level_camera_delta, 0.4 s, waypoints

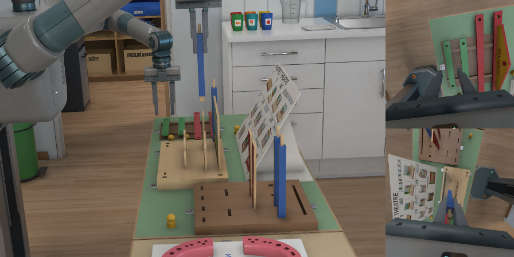R 9 309 1680, 0 100 0, -100 0 -1, 17. L -128 606 2068, 0 100 0, 100 0 1, 46. Base. Camera 660, -1 31 95, 100 4 0

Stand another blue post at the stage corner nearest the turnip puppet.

R414546623500500500483 L500500500 B500500500
